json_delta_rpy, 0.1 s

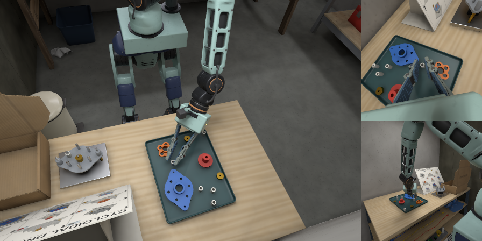R 580 -17 53, 46 -50 -74, -74 -68 0, 20. Base. Camera 905 -142 806, -51 21 -83, 27 96 8

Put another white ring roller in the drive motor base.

{"arm": {"position": {"x": 0.3, "y": -0.5, "z": -6.3}}}
